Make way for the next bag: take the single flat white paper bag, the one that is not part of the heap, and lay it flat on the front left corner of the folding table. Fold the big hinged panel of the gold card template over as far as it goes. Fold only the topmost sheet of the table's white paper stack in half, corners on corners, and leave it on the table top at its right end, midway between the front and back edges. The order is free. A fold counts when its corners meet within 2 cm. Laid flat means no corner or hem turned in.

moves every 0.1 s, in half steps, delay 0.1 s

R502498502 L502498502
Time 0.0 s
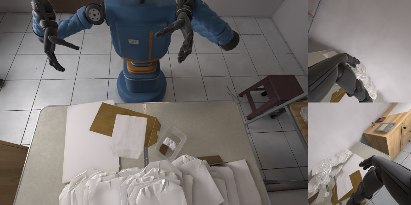C563 R416632368578545458440540431096t517487622i529606624m506607625r482607621e356663434 L522596357428526435432493573096t517513622i529394624m506393625r482393621e602625402

Lt507496501i500497499m500499500
Lt537474501i501488494m500491498r500496499
Lt558444488i503473483m500475493r499487495
Lt551419468i504468476m500467487r497473485
Lt511412454i503476481m500470484r497470480
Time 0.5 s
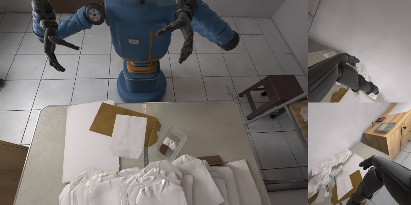C563 R416632368579545458440540431096t517487622i529606624m506607625r482607621e356663434 L522596357428526435432493573090t554489623i530384619m506382623r482388620e602625402

Lt483435463m500479484
Lm500488489r499490491
Li500500499r500496495
Lt494496498i500500499
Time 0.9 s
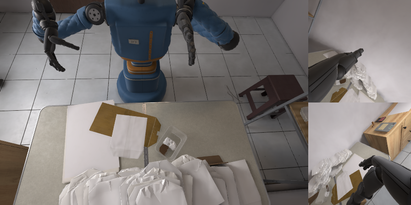C563 R416632368579545458440540431096t517487622i529606624m506607625r482607621e356663434 L522596357428526435432493573029t564401576i533360600m506349604r478358600e602625402

L500500502t499499499i500500499
L497508494500500496500i501495494r500499499
L491526477501502488500t498499500e489522489
L483546462504502480500t499500500e477538477
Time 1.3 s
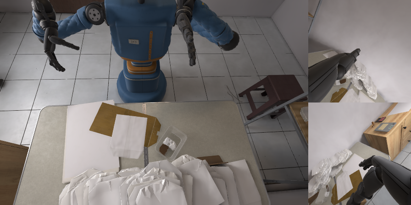C563 R416632368578545458440540431096t517487622i529606624m506607625r482607621e356663434 L522597356429527435432494573026t560397574i533362603m506347602r478356597e602625402

L474570448507502475500e467550472
L467592442508504467500i500501500e461562471
L461612441507506461500t499500500e453574472
L455634442508506455500e447586475
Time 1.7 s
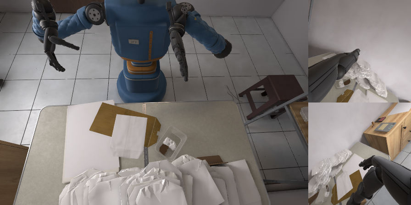C563 R416632368578545458440540431096t517487622i529606624m506607625r482607621e356663434 L516613345434544439433504574027t559397574i533360601m506347602r478356597e595635396

L450652449510510449500i501495494e440594481
L446662465511514445500e435602490
L444670481511514445500e432604500
L446668497511514445500e432602512
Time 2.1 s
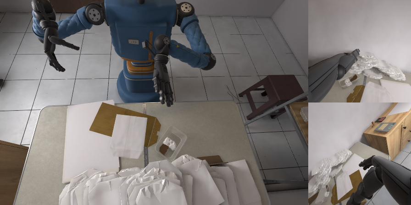C563 R416632368578545458440540431096t517487622i529606624m506607625r482607621e356663434 L505647333453571448445522581026t557397574i533361601m506347602r478356597e582656392

L452662510513514447500e433598522
L457648523512512451500i500501500e438590529
L462632534509512457500e442578533
L465610540509512463500i500497496e449566534
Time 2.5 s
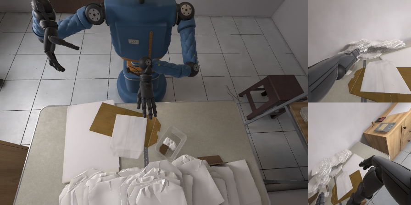C563 R416632368578545458440540431096t517487622i529606624m506607625r482607621e356663434 L495684335481589459466533588027t557397574i533361601m506347602r478356597e567677396

L469588540508512467500e456554533
L476566535505510474500e464540528
L483544526504508482500e475526521
L492522515503504490500e486514512
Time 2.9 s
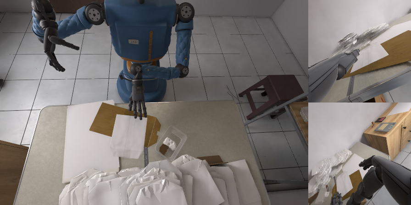C563 R416632368578545458440540431096t517487622i529606624m506607625r482607621e356663434 L489706343502594465482535592026t557397574i533361601m506347602r478356597e557689403

L497506508e494506503
hold
hold
hold
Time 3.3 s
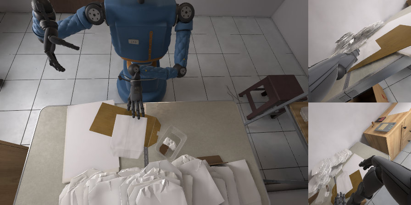C563 R416632368579545458440540431096t517487622i529606624m506607625r482607621e356663434 L487709345505594466486534593027t557397574i533361601m506347602r478356597e555691405

hold
hold
L504496502
L504494502
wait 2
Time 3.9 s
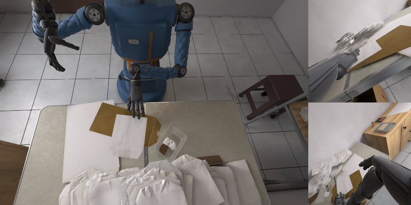C563 R416632368579545458440540431096t517487622i529606624m506607625r482607621e356663434 L488709345505594466486534593027t557397574i533360601m506347602r478356597e556691405

hold
L502526502
L502550502498502500500
L504548502
L502528502
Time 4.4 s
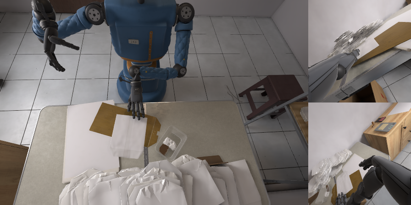C563 R416632368579545458440540431096t517487622i529606624m506607625r482607621e356663434 L488714346505594466486534593027t557397574i533360601m506347602r478356597e556694407

L500512502
Li500500499
L502502502i500500499
Li500500498
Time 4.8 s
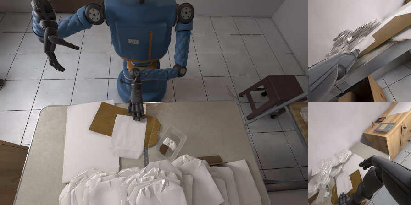C563 R416632368578545458440540431096t517487622i529606624m506607625r482607621e356663434 L488718345505594465486535593028t557397574i533359599m506347602r478356597e557695408

Li500499498
Li500499497
Li500499496
Li500499496
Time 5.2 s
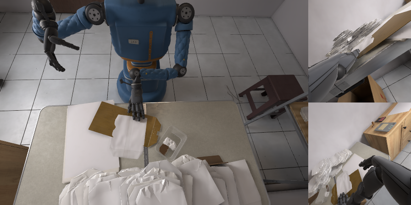C563 R416632368579545458440540431096t517487622i529606624m506607625r482607621e356663434 L488718345505593465486536592028t557397574i533358598m506347602r478356597e557695408

Li500498493
Li500498497
Li500498500
Li500498500
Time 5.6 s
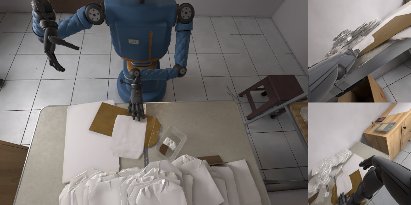C563 R416632368579545458440540431096t517487622i529606624m506607625r482607621e356663434 L488719346505594465486535593029t557397574i534356592m506346600r478356597e557695408

Li500501503m500502502
Li500503504
hold
Lm500502503
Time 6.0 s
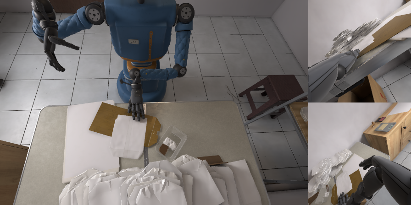C563 R416632368579545458440540431096t517487622i529606624m506607625r482607621e356663434 L488719346505594465486535593029t557397574i534356595m506346600r478356597e557695408

hold
hold
L502498502
Lm500503503
hold
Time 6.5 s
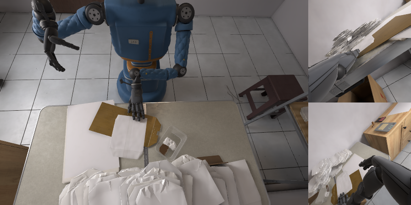C563 R416632368579545458440540431096t517487622i529606624m506607625r482607621e356663434 L488719346505594465486535593028t557397574i533358597m506347601r478356597e557695408

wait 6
L501498504
L501500524
L499500544e503508508
L497500554m500503503e503510510
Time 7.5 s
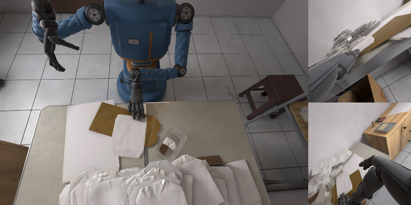C563 R416632368579545458440540431096t517487622i529606624m506607625r482607621e356663434 L488719348505594465486535593028t557397574i533358597m506347601r478356597e557696409

L500500552e504512513
L510500550502504500500
R502496502 L520500547502510500500
L533500540502514500500
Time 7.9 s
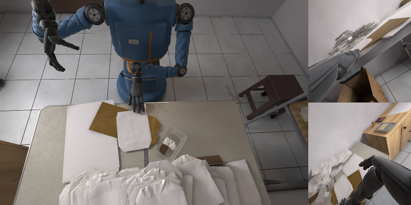C563 R416632368579545458440540431096t517487622i529606624m506607625r482607621e356663434 L488719359505594465488535593028t557397574i533358597m506347601r478356597e559698412

L542500533502516500500
L552500522502522500500
L559500511502528500500e601476512
L566500502502530500500e609464515
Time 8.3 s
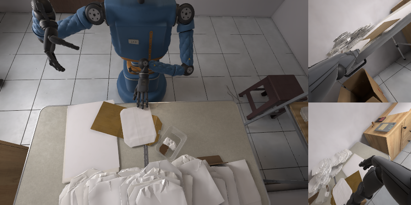C563 R416632368579545458440540431096t517487622i529606624m506607625r482607621e356662434 L496719366500594465500535594028t557397574i533358597m506347601r478356597e574699416

L569500498502532500500e610458524
L571500499502532500500e607450529
L571500499502530500500e603444535
L571500499502530500500m500503504e594438538
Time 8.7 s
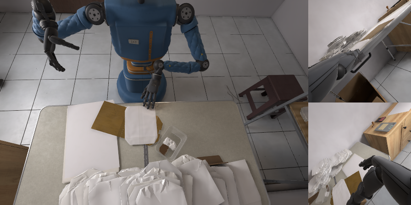C563 R416632368579545458440540431096t517487622i529606624m506607625r482607621e356663434 L511719366492594466524535591028t557397574i533357596m506347601r478356597e598690421

L571502499502530500500e586432541
L571502499502532500500
L571500499502530500500
L573500499502524500500
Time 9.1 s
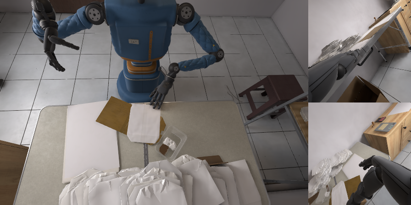C563 R416632368579545458440540431096t517487622i529606624m506607625r482607621e356663434 L525719366484594469545535582029t557397574i533357596m506346600r478356597e617676430

L577500497502518500500m500504505
L579500500502510500500
L581500500m500505505
L580500502
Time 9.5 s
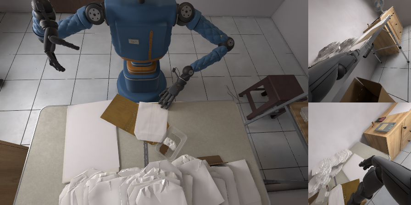C563 R416632368579545458440540431096t517487622i529606624m506607625r482607621e356663434 L541719365480594471556535575029t557397574i533357596m506346601r478356597e627663440

L582502502502498500500
L582502502
L578502502
L564502502
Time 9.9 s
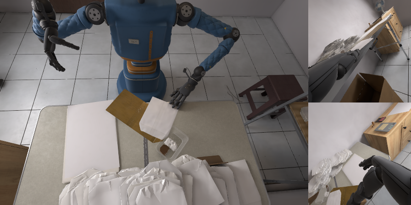C563 R416632368579545458440540431096t517487622i529606624m506607625r482607621e356663434 L559719366479593471556536575028t557397574i533358597m506347601r478356597e632654449

L548502502
L540502501
L538502501
L532502500502500498500
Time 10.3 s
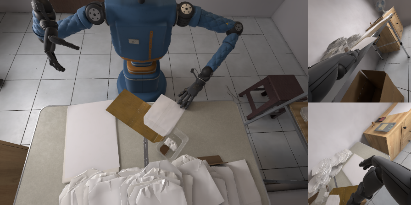C563 R416632368578545458440540431096t517487622i529606624m506607625r482607621e356663434 L570719366479593471556536575028t557397574i533357597m506347601r478356597e634647452

L526502499e499460478
L528500499502498498500e497460475
L530498500e497470488
L526500501e499484494
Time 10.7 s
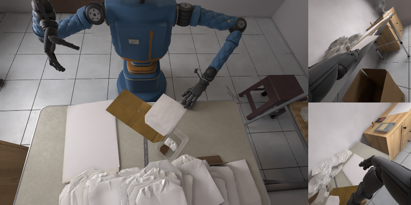C563 R416632368578545458440540431096t517487622i529606624m506607625r482607621e356663434 L576719366478593471556536575028t557397574i533358597m506347601r478356597e634640450

L524500501e499492496
L522500501m500504505e500500502
L526500501e501500506
L542500499e501500508
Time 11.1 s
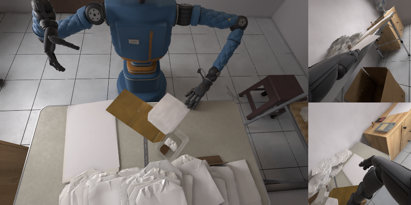C563 R416632368578545458440540431096t517487622i529606624m506607625r482607621e356663434 L581719366479593471556536575028t557397574i533358597m506347601r478356597e635638452

L557500497e501500508
L565502494502498498500e501502506
L568502486502496498500e499504496
L567502476502496498500e497506488
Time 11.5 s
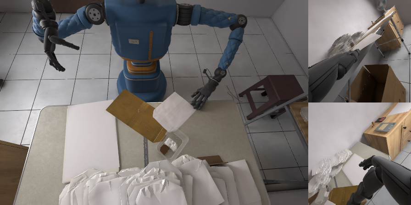C563 R416632368578545458440540431096t517487622i529606624m506607625r482607621e356663434 L591719365479593471556536575028t557397574i533358597m506347602r478356597e635639455

L564500468502494498500e496506479
L561502463502492498500e495508471
L559502461502492498500e494510467
L559500459502494498500e492512465
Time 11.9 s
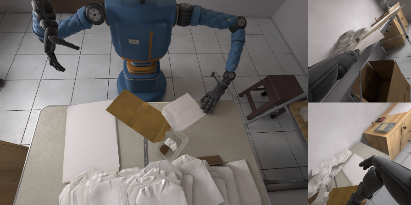C563 R416632368578545458440540431096t517487622i529606624m506607625r482607621e356663434 L605719359480593471553536577028t557397574i533358597m506347601r478356597e635641453

L559500459502494498500e489506454
L557502459502492498500e488506452
L559502459502492498500
L559502459502494498500
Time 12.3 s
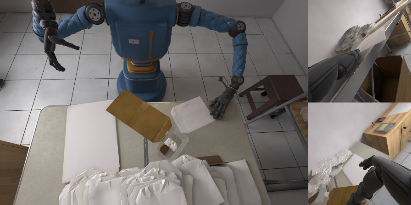C563 R416632368578545458440540431096t517487622i529606624m506607625r482607621e356663434 L618719350481593470549536579028t557397574i533358597m506347601r478356597e633643446

L559500459502492498500m500505505
L557500459502492498500
L557500459502494498500m500505504
L553500464500494498500
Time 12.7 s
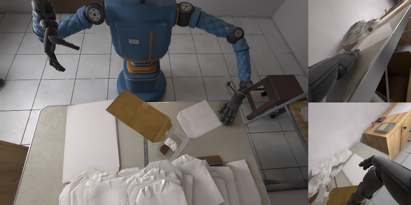C563 R416632368578545458440540431096t517487622i529606624m506607625r482607621e356663434 L631719341482594469546535582028t557397574i533358597m506348602r478356597e629646435

L544500471500494496500
L538500472502494496500m500503503
L527500477
L511500489
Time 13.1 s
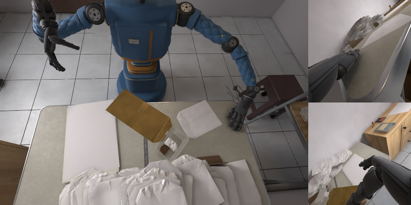C563 R416632368578545458440540431096t517487622i529606624m506607625r482607621e356663434 L642719334484594469543535583027t557397574i533358597m506349602r478356597e622653423

hold
Lm500503504
L498500500502498500500
hold
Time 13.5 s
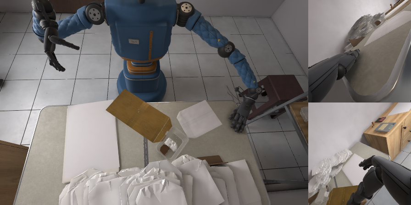C563 R416632368578545458440540431096t517487622i529606624m506607625r482607621e356663434 L643719332484594469543535583028t557397574i533357597m506348601r478356597e618656420

Lm500504505
L494494503502498498500
L483484508m500504504
L474476511
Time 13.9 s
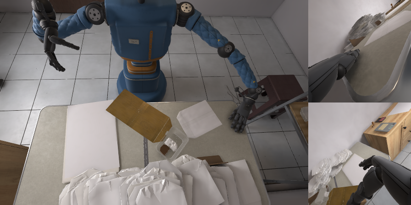C563 R416632368578545458440540431096t517487622i529606624m506607625r482607621e356663434 L643719332485594468542535584027t557397574i533358597m506349603r478356597e622652423

L470470512500498500500m500501501
L470468512500498500500m500497497
L464472516500498500500m500496496
L443478519500496500500
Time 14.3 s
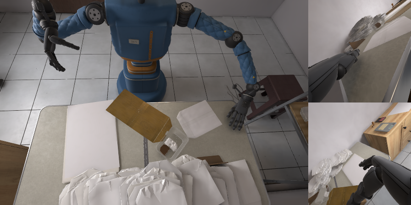C563 R416632368578545458440540431096t517487622i529606624m506607625r482607621e356663434 L638714335485594469541534584027t557397574i533358597m506350605r478356597e627645431

L424482527500496500500
L414488530500496500500
L408494531500494502500
L404496530500494502500
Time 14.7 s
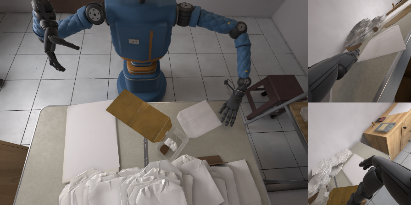C563 R416632368578545458440540431096t517487622i529606624m506607625r482607621e356663434 L623711340487594468538534586028t557397574i533358597m506347602r478356597e632639442

L410496529500494500500
L431496524500496500500
L447496520500498500500
L454496516500498500500
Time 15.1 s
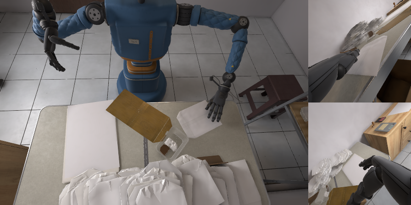C563 R416632368578545458440540431096t517487622i529606624m506607625r482607621e356663434 L604711345488594468533535588028t557397574i533358597m506347602r478356597e633635446

L454496514500498502500
L441498521500496500500e499506496
L428502525500496500500e500518498
L445516521e500528496
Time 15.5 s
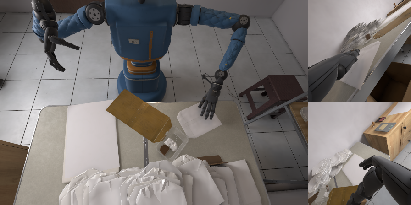C563 R416632368578545458440540431096t517487622i529606624m506607625r482607621e356663434 L593711349489594467531535588028t557397574i533358597m506347602r478356597e633633446

L472528511500498500500e499532492
L492534503e497532490
L502532502e497530492
L525520497500506500500
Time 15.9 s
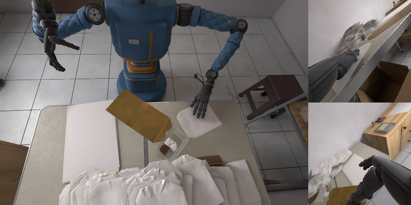C563 R416632368578545458440540431096t517487622i529606624m506607625r482607621e356663434 L585717352490594467530534589028t557397574i533358597m506347602r478356597e633640445

L546506489500514500500
L556502487500516500500
L560500485502514500500
L560500487502514500500m500502502
